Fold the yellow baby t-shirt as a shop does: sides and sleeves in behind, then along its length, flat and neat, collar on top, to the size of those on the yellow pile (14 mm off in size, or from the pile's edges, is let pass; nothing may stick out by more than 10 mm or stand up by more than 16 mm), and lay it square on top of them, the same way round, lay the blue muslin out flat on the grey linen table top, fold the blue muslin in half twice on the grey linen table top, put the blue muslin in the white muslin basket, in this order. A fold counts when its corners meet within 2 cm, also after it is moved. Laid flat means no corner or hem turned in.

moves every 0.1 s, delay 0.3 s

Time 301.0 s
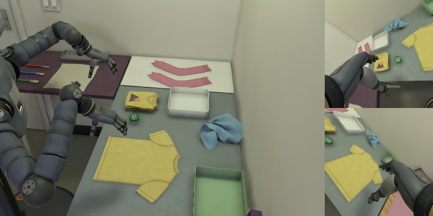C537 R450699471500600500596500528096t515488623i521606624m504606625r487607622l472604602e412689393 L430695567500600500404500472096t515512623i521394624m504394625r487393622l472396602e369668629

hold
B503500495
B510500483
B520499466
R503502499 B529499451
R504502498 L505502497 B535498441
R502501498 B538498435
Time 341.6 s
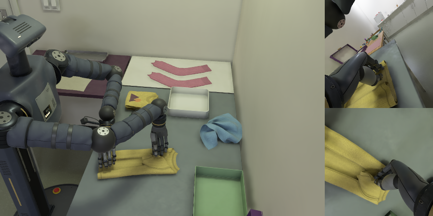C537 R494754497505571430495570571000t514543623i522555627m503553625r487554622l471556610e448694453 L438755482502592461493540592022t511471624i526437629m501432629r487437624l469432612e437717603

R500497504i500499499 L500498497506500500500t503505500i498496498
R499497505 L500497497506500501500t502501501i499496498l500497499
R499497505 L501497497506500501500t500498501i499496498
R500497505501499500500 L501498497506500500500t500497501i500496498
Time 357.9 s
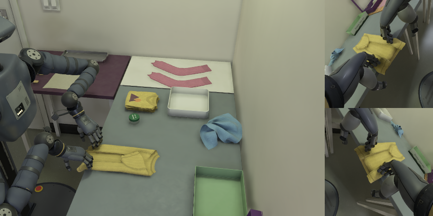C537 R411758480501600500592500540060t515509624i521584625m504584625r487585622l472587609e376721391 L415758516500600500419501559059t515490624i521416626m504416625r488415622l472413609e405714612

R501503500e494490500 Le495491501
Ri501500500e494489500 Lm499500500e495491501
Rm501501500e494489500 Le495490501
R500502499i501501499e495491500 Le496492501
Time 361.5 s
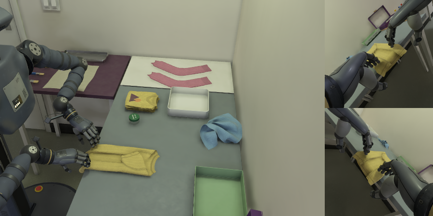C537 R410759481534593514586463535068t515505624i521588625m504588625r487589622l473588609e355718387 L414758516531593478424537553068t515494624i521411625m504411625r487411622l473412609e386714620

R498505501505502487500 L498505500493498489500
R499505502504501488500 L499505499493498489500
R500506501504501488500 L500506499493498489500
R501506501504502488500 L501506499493498489500
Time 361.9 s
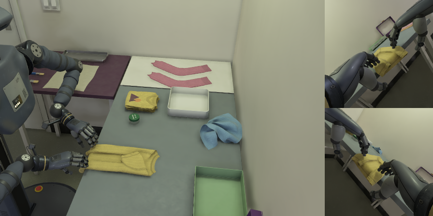C537 R410761482552583520578444530068t515505624i521588625m504588625r487589622l473588609e346720387 L413761516546583469431556546068t515494624i521411625m504411625r487411622l473412609e380717621

R501506501504502489500 L501505498494498490500
R502505501504502489500 L502505498494498490500
R503504501504502489500 L502504498494498490500
R504502502503502490500 L503503498495499491500
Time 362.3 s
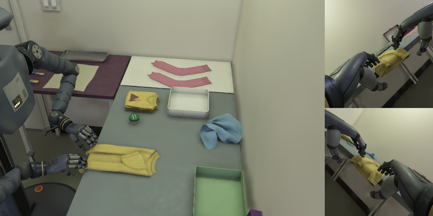C537 R410763482567571524566429524068t515505624i521588625m504588625r487589622l473588609e342724390 L414763515560570463440571537068t515494624i521411625m504411625r487411622l473412609e375722619

R505501502502502493500 L505501497496499494500
R507501503501502496500 L507501497498498497500
R509500503501501497500 L508500496499498497500
R509500502501501497500 L508500495498498497500
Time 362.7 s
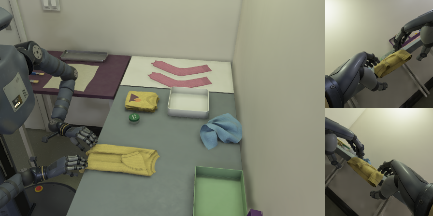C537 R412764483578557525554418518068t515505624i521588625m504588625r487589622l473588609e341728394 L415764514571557459451582529068t515494624i521411625m504411625r487411622l473412609e373726616

R509500502501502497500 L508500495498499497500
R508500502 L507500496499499498500
R506499502 L506499498
R504498501 L504498498
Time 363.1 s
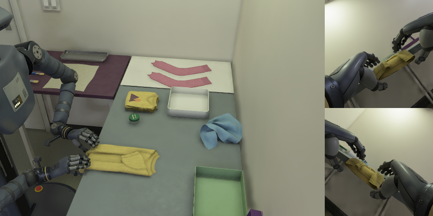C537 R415764484582552525550415515068t515505624i521588625m504588625r487589622l473588609e343730396 L418764512575552459454585525068t515494624i521411625m504411625r487411622l473412609e374729613

R503497500 L503497498
R503497500 L502496499
R502497501 L502497499e505498500
R501497501 L501498500
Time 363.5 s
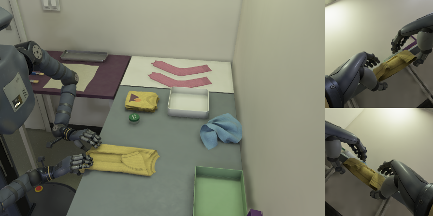C537 R418763485583551524549414514068t515505624i521588625m504588625r487589622l473588609e344732398 L421763511576550459456586524068t515494624i521411625m504411625r487411622l473412609e375730611

R501498500 L501498500
hold
hold
hold
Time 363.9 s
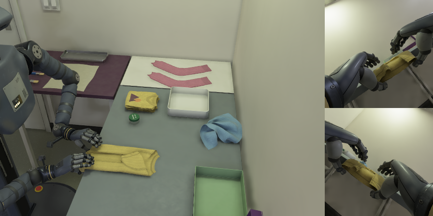C537 R419762485583551524549414514068t515505624i521588625m504588625r487589622l473588609e344731398 L422762510576550459456586524068t515494624i521411625m504411625r487411622l473412609e376729611

R499499500t500507500i500494500m500495500r500495500l499494500 L499500500t500495500i500507500m500505500r500504500l499505500
R498499500 L498500500
R497500500i500494500m500495500r500495500 L497499501t500495500i500506500m500505500r500504500l499505500
R497500500t500505500i500494500m500495500r500495500l500495500 L497499501t500495500i500506500m500505500r500505500l500505500
R498499500t500505500i500495500m500495500r500495500l500494500 L498499501m500505500r500505500l500505500
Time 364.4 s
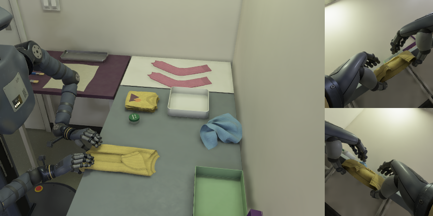C537 R419762485583551524549414514062t515508624i521585625m504586625r487586622l473584609e344731398 L422762510576550459456586524063t515492624i521415625m504414625r487413622l473415609e376729611

R498499499i500495500m500495500r500495500l500494500 L498500501t500496500i500505500m500505500r500505500l500505500
R497500499t500504500i500495500m500495500r500495500l500495500 L498500501t500496500i500505500m500505500r500505500l500505500
R497500500t500504500i500496500m500495500r500495500l500494500 L497499501t500496500m500505500r500505500l500505500
R498499500t500504500i500496500m500495500r500495500l500495500 L497499501t500496500i500504500m500505500r500506500l500505500
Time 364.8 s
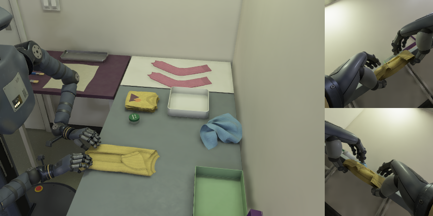C537 R418762485583551524549414514049t515515624i521578625m504579625r487580622l472577609e344731397 L421761511576550459456586524051t515487624i521422625m504420625r488419622l472422609e376729611

R498499500t500504500i500496500m500496500r500494500l500495500 L498500501t500496500i500504500m500505500r500506500l500505500
R498499500t500504500i500496500m500495500r500494500l500495500 L498499501t500496500i500504500m500505500r500506500l500505500
R498499500t500504500i500496500m500496500r500494500l500495500 L498499501t500496500i500504500m500505500r500506500l500505500
R498499499t500504500i500496500m500496500r500494500l500495500 L498499501t500496500i500504500m500505500r500506500l500505500
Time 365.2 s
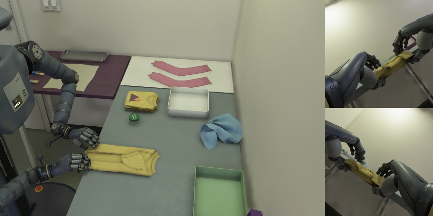C537 R417761485583551524549414514039t515519624i521573625m504573625r487574622l472571609e343731397 L420761511576550459456586524040t515482624i521427625m504426625r488426622l472428609e375729612

R498499499t500504500i500496500m500496500r500494500l500495500 L498499500t500496500i500504500m500505500r500506500l500505500
R497499500t500504500i500496500m500496500r500494500l501495500 L498500500t500495500i500503500m500505500r500506500l500505500
Rt500504500i500496500m500496500r500494500l501495500 L498500501t500495500i500504500m500505500r500506500l500505500
R498500500t500504500i500496500m500495500r500494500l500495500 L498499501t500495500m500505500r500506500l500505500
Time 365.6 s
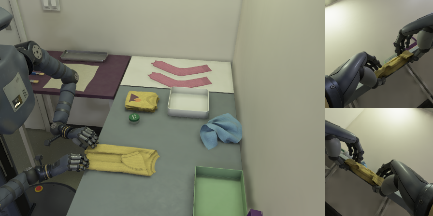C537 R416761485583551524549414514029t515524624i521568625m504568625r487566622l472564609e342731397 L419761512576550459456586524030t515477624i521432625m504433625r488434622l472434609e375728612

R498500500t500504500i500496500m500495500r500494500l500495500 L497499501t500495500i500504500m500505500r500506500l500505500
R497499500t500504500i500496500m500495500r500494500l500495500 L497499501t500495500i500504500m500505500r500506499l500505500
R497499499t499505500i500496500m500495500r500494499l500495500 L498499501t500495500m500505500r500506499l500505500
R497500499t499505500i500496500m500495500r500494499l500495500 L498499501t500495500i500504501m500506500r500506500l501505500
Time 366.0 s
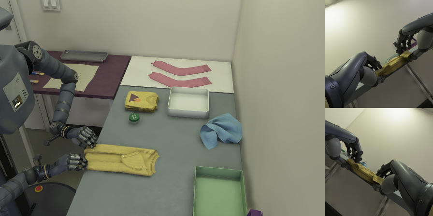C537 R415761485583551524549414514020t516528624i521563625m504563625r487559622l472558609e342731397 L418761512576550459456586524019t515472624i521436625m504439626r488441622l472441609e374728613

R498500500t500505500i500495500m500495500r500494500l500495500 Lt500495500i500504501m500506500r500505500l501506500
Rt500505500i500495500m500495500r500495500 L499500500t499495500i500505500m500506499r500505500
Rt500506500i500495500m500494500r500496500 Lt499494500i500507499m500507499r500504500l500503500
Rt500507500i500494500m500494500 Lt500493499i500507499m500507499
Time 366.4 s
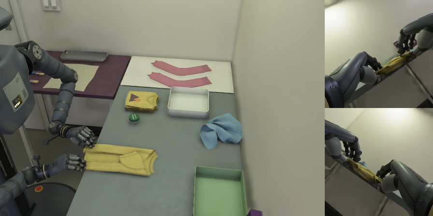C537 R414761484583551524549414514010t515533625i521558625m504557626r487552622l472552609e341730396 L417760512576550459456586524008t516466625i521441626m504445626r487449622l472447609e374728613

Rt500509499i500493499m500493499 Lt500492499i500507499m500505499
Rt500504498i500492498m500497498 Lt500496499i500507499m500502498
Rt500512497i499494498m500494497 Li500508498
Rt501520494i498491497m500492496 Lt501487496i499507497m501507497
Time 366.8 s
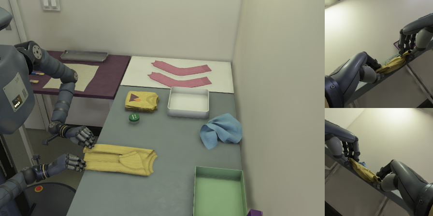C537 R414760485583551524549414514005t515534626i522555627m504554627r487549623l472549609e341730396 L417760512576550459456586524003t515464626i521445626m504448627r487453622l472451609e374728613

Rt502527491i498488495m501490496 Lt502479493i498510496m501509497
Rt502528489i498486494 Lt503473490i498512495m501511496
R500501499t503527490
R500501499500500500500m500489495
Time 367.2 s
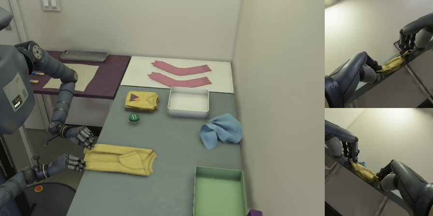C537 R414760485583551524549414514004t515535626i521553626m503554627r487549622l472549609e341730396 L417760512576550459456586524002t515465626i521449626m504448627r487453622l472451609e374728613

Lt503472490
hold
R501499500500500501500 L501499500500500502500
R502497499500500503500 L502497500500500503500i499512495m501510495
R502495498501500505500e503497496 L503495500501500504500
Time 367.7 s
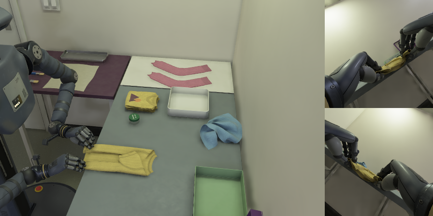C537 R413760485583550524548414514003t514536626i519554626m503554627r487548622l472549609e341730396 L417760512576550459456587524001t515465626i521449626m504449627r487453622l472451609e374728613

R503493499501501506500e504496495 L503493500501500505500
R504491499501501507500 L504491500501500507500
R504489499501500508500 L504488500501500508500
R505487499501500509500 L505486500501500510500
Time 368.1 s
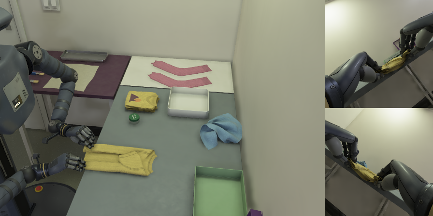C537 R414759484581554524552416513003t514536626i519554626m503554627r487548622l472549609e342729395 L417759512574553459452584524001t515465626i520449626m505449627r487453622l472451609e374728614

R507485498501500511500 L507485500501500511500
R510483497501500513500 L510484500501500512500
R512482498501500513500 L513482499502500513500
R514481497502500514500 L515481499502500514500e520487501
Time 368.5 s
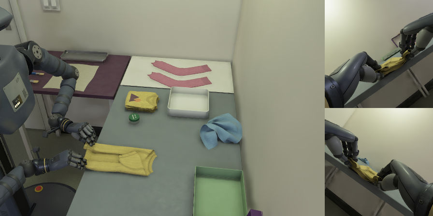C537 R416755484574563525562422512002t514536626i519554626m503553627r487548622l472549609e343727393 L419755512567563460442577525000t515463626i520447626m505449627r487453622l472451609e375725616

R516481496502500515500 L516482498501500515500
R518482497502500515500 L518483498502500515500
R519484497502500515500 L520483498502500515500
R521485497501500515500 L521484498502500515500
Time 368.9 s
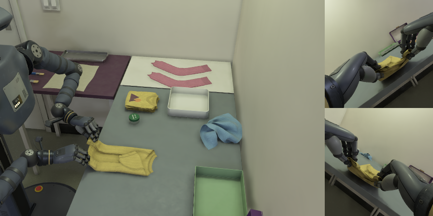C537 R420747483560576526576436511002t514536626i519554626m503553627r487548622l472549609e348724390 L424747512553576462428564527000t515463626i520447626m505449627r487453622l472451609e381720618

R522485497501500515500 L522486498502500515500
R523487496502500515500e531481498 L523487497502500515500
R524489495502500514500e529480498 L524489497501500514500
R525490495501500514500e527482501 L525490497501499514500
